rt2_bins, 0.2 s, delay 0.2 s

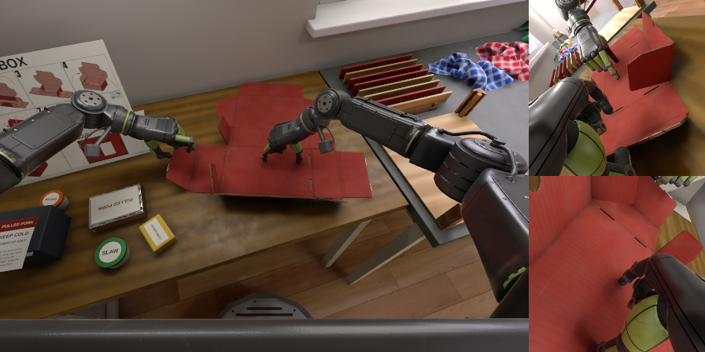R 526 -49 816, 1 0 -100, 5 100 0, 57, tips 14 -3 124, 14 94 125, 6 44 73, -9 40 64, -21 40 58. L 508 223 862, 2 -30 -95, -5 95 -30, 28, tips 17 -18 106, 16 -78 108, 6 -44 75, -10 -41 66, -21 -39 60. Base. Head 0 57. Camera 89 2 1407, 54 0 -84, 0 -100 0

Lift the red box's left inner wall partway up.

0 128 128 128 128 128 128 109 128 128 128 128 128 128 128 128 128 128 128 128 128 128 128 129 143 111 132 128 129 179 128 129 128 128 128 128 128 128 128 128 128 128 128 128 128 128 128 128 128 128
